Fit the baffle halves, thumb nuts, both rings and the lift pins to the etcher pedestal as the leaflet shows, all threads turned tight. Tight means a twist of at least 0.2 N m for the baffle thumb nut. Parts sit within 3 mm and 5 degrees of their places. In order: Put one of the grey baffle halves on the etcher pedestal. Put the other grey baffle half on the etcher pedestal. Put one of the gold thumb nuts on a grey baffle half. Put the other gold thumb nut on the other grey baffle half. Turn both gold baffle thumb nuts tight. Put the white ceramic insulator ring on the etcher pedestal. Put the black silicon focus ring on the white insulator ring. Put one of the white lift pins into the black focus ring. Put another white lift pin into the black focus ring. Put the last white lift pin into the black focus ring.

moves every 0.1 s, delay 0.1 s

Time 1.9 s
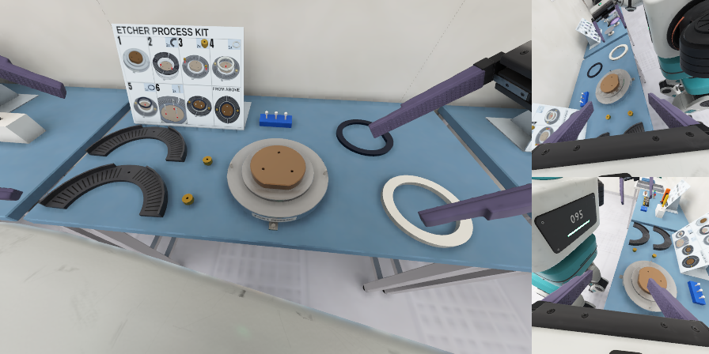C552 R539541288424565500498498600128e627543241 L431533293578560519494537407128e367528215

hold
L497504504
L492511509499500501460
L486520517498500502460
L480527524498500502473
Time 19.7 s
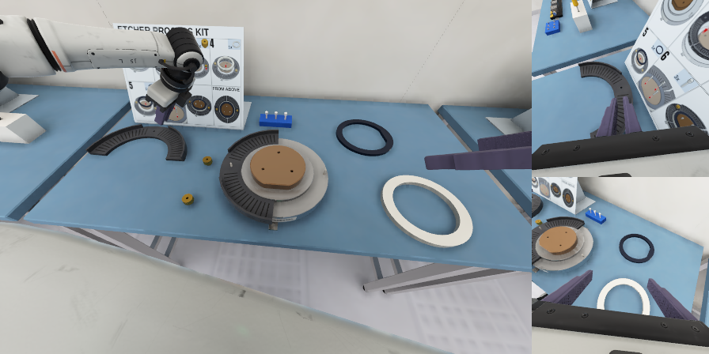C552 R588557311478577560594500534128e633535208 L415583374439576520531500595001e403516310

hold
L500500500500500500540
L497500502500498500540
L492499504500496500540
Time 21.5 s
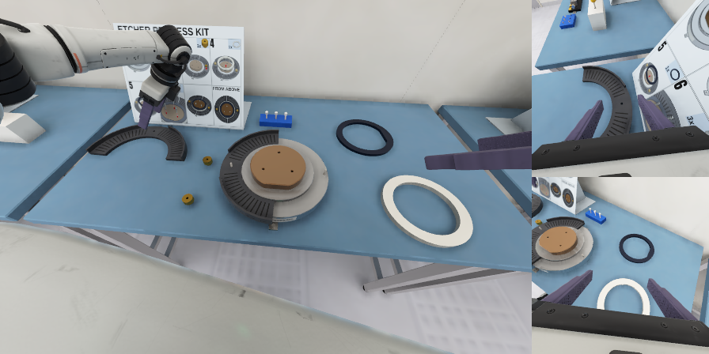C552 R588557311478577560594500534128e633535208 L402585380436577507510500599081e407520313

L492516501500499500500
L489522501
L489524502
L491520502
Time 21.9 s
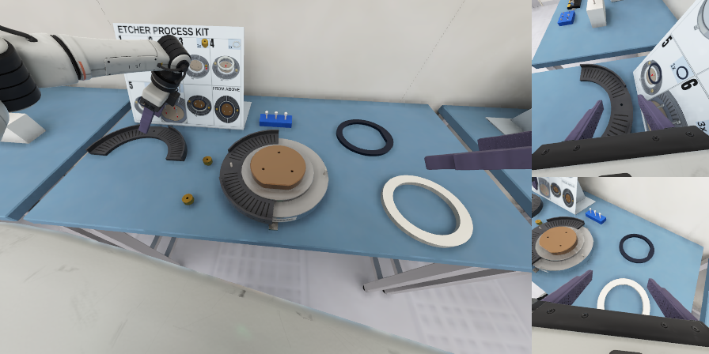C552 R588557311478577560594500534128e633535208 L398592381436577506509500600081e406524313

L495515500500500500460
L498509500500500499460
L499506500500500499460
L499504500499500500460
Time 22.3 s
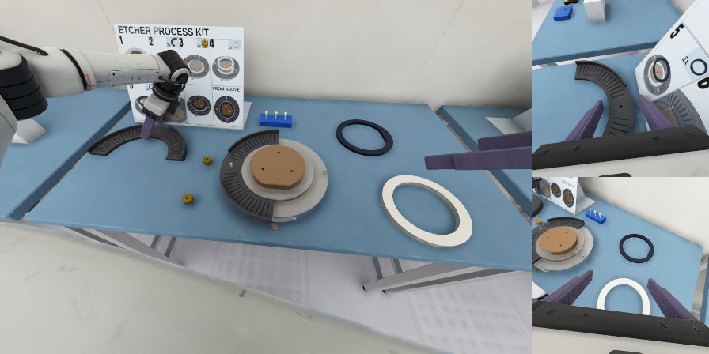C552 R588557311478576561594500534128e633535208 L396597381436577506509499600074e405526313

L500500500500500500460
L500500500500500500490
L500500500500500500490
L500500500500500500490
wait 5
L500490500
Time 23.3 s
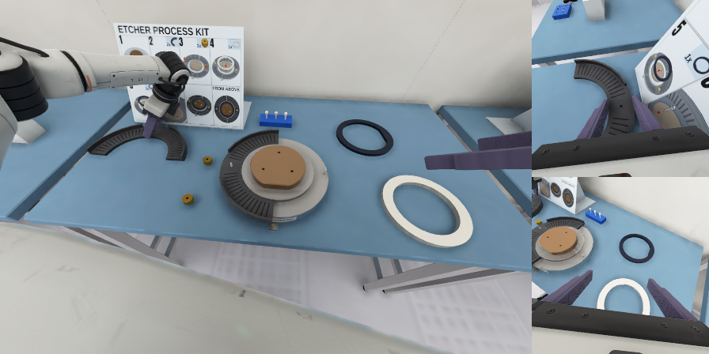C552 R588557311478577560594500534128e633535208 L396598381436577506509500600056e406526313

L501479500500501500500
L508467497499503500500
L519464493499506500500
L533473489499510501500e498481495
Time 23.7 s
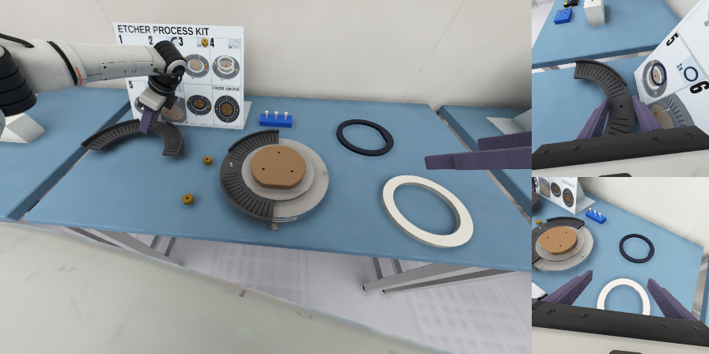C553 R588557311478577560594500534128e633535208 L399589380437577508513500599056e403520311

L543485484499513501500
L549491482499515501500
L550492482499515500500
L550492482499515500500
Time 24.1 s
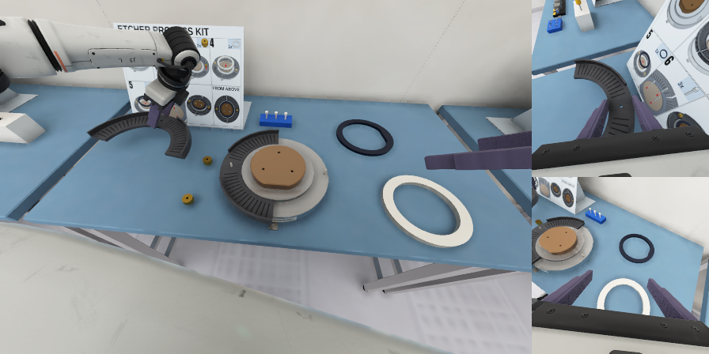C553 R588557311478577560594500534128e633535208 L417582374439576522533499594056e404516310

L550492482499516500500
L551493482499516500500e515491505
L551493482499516500500e519490506
L552493482499516500500e521492507
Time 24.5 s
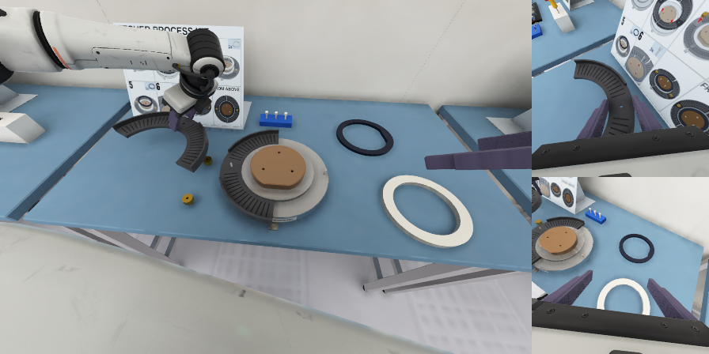C553 R588557311478577560594500534128e633535208 L436580367445577534552499585056e407513311

L551494482499516500500e523493507
L551495482499516501500e526493507
L551495482499516501500e528495507
L551496481499516500500e529493505
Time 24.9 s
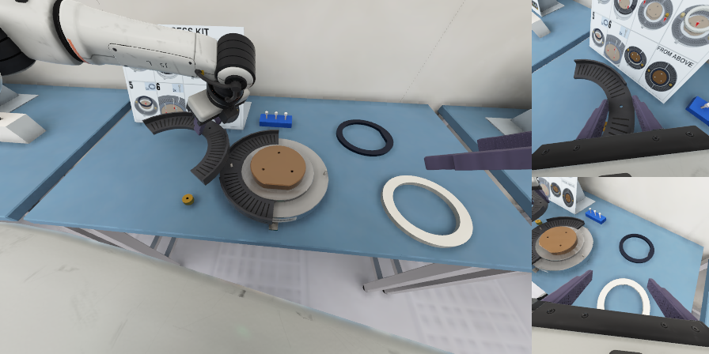C553 R588558311478577560594500534128e633535208 L459578359455577546572500570056e417510314

L551497481500516500500
L551496481500516500500
L551497481499516501500
L551498481500516501500
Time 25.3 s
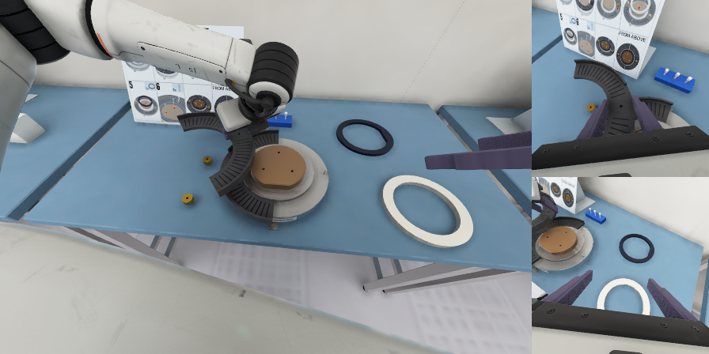C553 R588557311478577560594500534128e633535208 L481576351468577556586499550056e430508316

L551499481500516500500
L551499480500516500500
L551499480500516500500e535497496
L552499480500516500500e534498495
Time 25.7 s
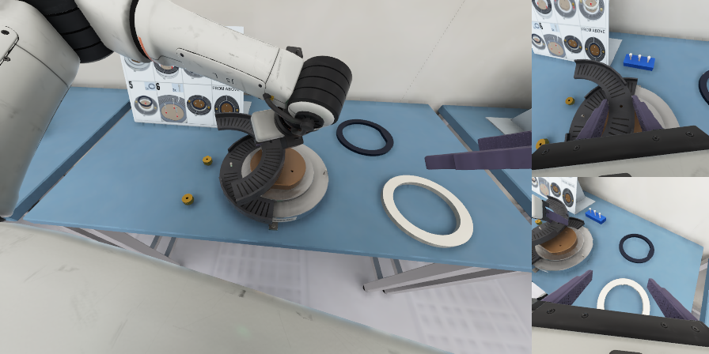C553 R588557311478577560594500534128e633535208 L507576342484577562597500525056e449507316

L551498480500516500500e532499494
L549499480500515501500e531500493
L546499482500514501500e529501492
L538503485500512500500e522503494
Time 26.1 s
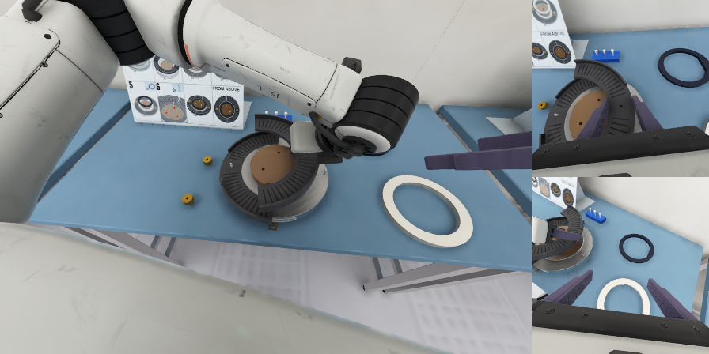C553 R588558311478577560594500534128e633535208 L529577333499577564600500502056e462508313

L526507489500509500500e516504496
L513510494
L505510497500502500500
L501508499
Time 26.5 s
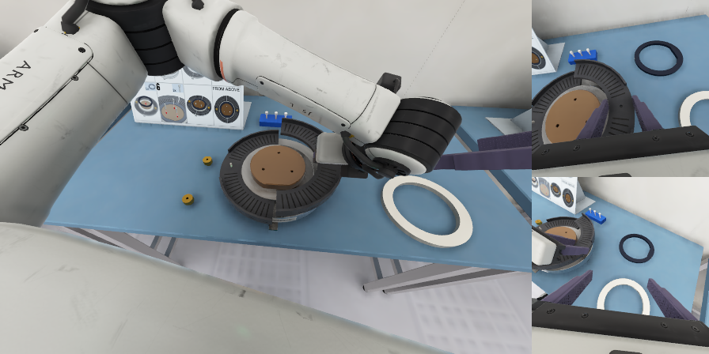C553 R588558311478577560594500534128e633535208 L539580329506577564600500491056e467510312

L500505500
L500503500
hold
L499499499501500502500
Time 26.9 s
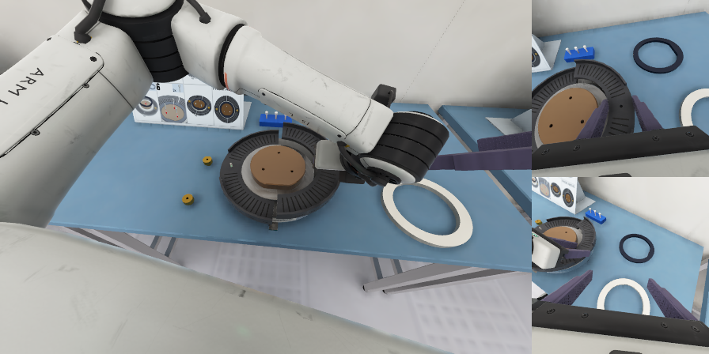C553 R588558311478577560594500534128e633535208 L539583329507577563600499490056e467511313

L499498499
hold
hold
hold
hold
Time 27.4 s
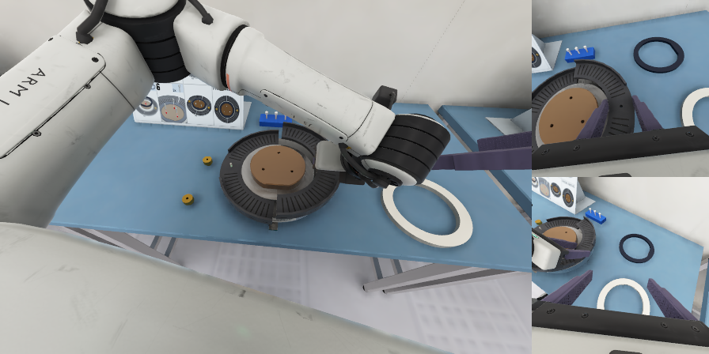C553 R588558311478577560594500534128e633535208 L539583329506577564600500490056e468511312

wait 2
L499499500500500499500
L499500500500499498500
L499502500500499498500
L499503500
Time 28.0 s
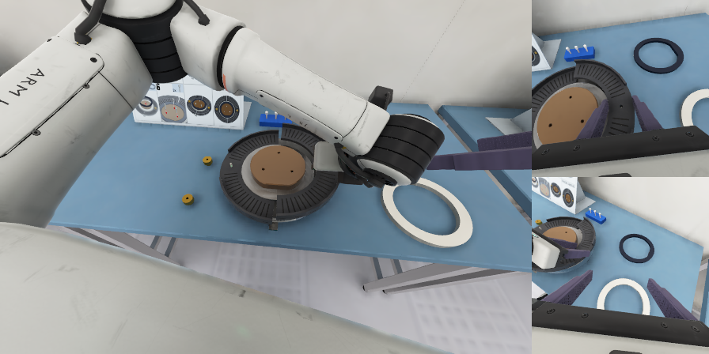C553 R588558311478577560594500534128e633535208 L539584329508577564600497491056e467512313

L499503500500500500500
L499503500
L500503500
L500503499
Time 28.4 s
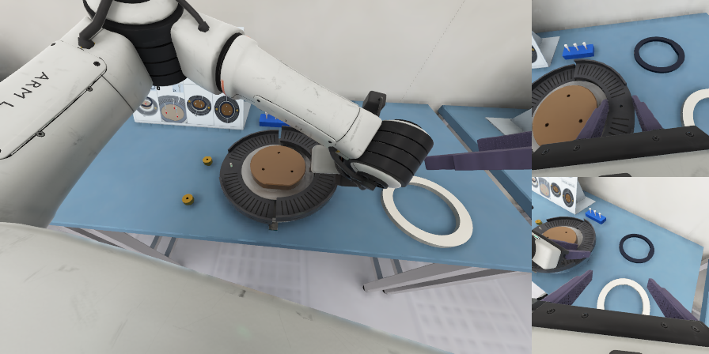C553 R588558311478577560594500534128e633535208 L539586330508577563600496491056e466513314

L500503499
L499503499
L499503500500500500510
L500502500500500500508
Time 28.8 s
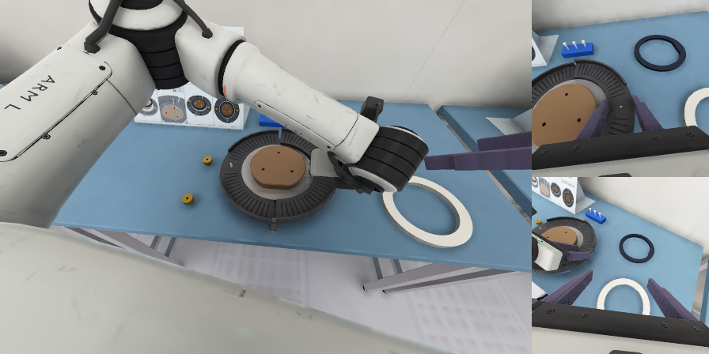C553 R588558311478577560594500534128e633535208 L539588329508577563600496491056e467514314

L500500500501500500500
hold
hold
hold
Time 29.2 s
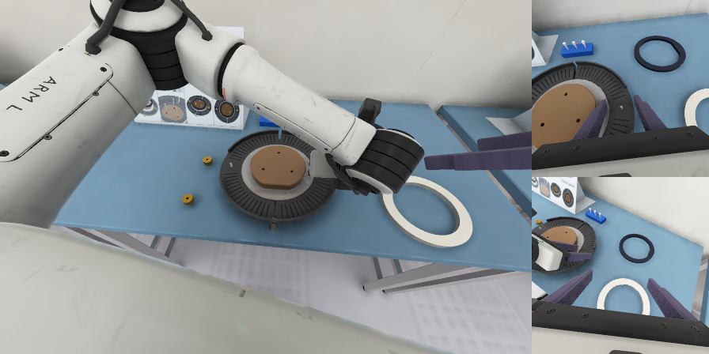C552 R588558311478576560594500534128e633535208 L539588330509576564600496491064e467514314

hold
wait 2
L500491500
L498482500
L485480502499499500500
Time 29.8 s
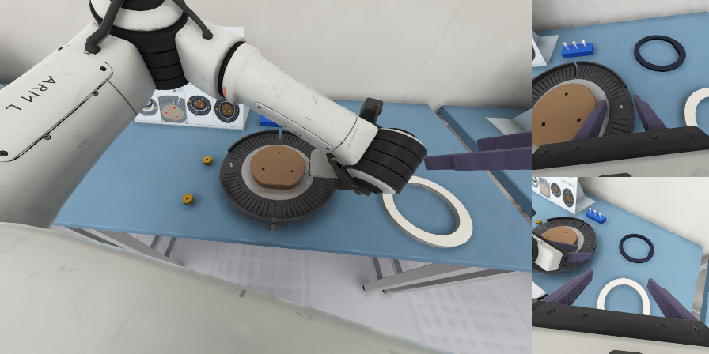C552 R588558311478577560594500534128e633535208 L539586329509576564600496491064e467513314

L471483503499498500482
L459491505499497501500
L452498506499496501500e462492505
L449501506499496501500
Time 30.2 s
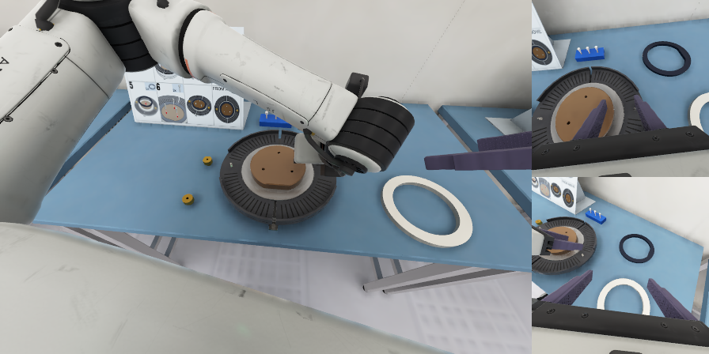C552 R588558311478576560594500534128e633535208 L525580331506577563600496494064e451508316

L449501506499496502500
L449501506498496502500
L449501506498496501500
L449502506499496501500e451501494
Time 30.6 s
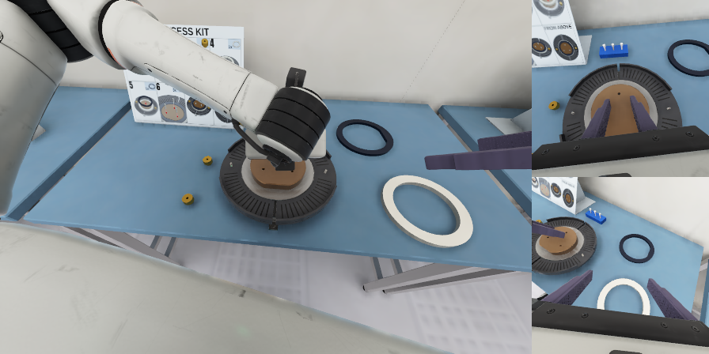C552 R588557311478576561594500534128e633535208 L502580333502579562600497500046e430508317

L449502506499496502500e452500490
L449501506499496502500e450502486
L449501506498496501500e449506481
L449500507498496501500e449509477
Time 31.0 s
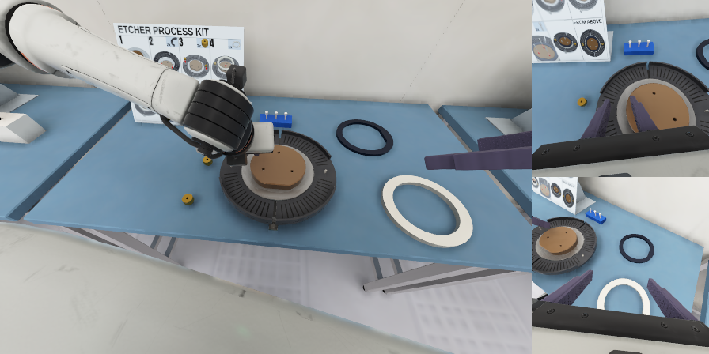C552 R588557311478576561594500534128e633535208 L483580336499579561600498504046e413509312

L450501508499496501500e451510473
L454503506499496501500
L462505504499497501500
L476509505
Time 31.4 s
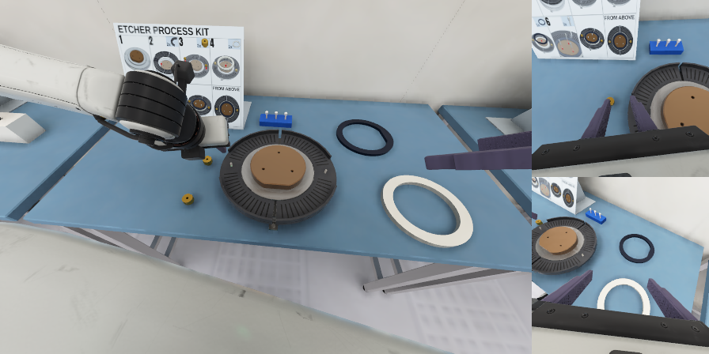C552 R588557311478576560594500534128e633535208 L459581339495581559599499510046e387515298

L490511505500499501500
L497508504
hold
hold
